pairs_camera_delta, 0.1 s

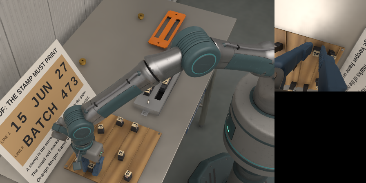R -163 249 1231, 0 65 76, -91 -32 28, 24. Base. Camera 1129, 0 -66 -76

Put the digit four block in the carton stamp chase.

position x=+1 y=+0 z=+0 rotation rx=+0.1 ry=-0.3 rz=+0.2 grip=-12 | base forward=+0 left=+0 turn_left=+0.0
